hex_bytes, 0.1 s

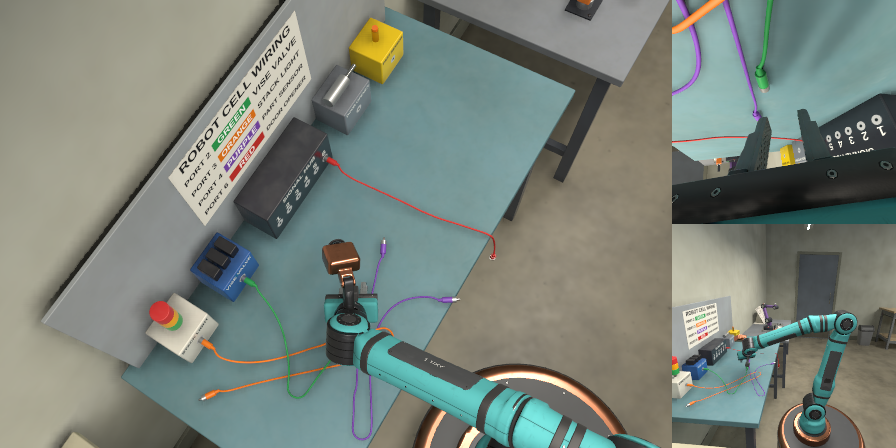R -113 1486 436, 0 74 68, -100 -1 1, 32. Camera 2381, -10 92 37, 99 10 0

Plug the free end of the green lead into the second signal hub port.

8237DA83382C7F582AB65
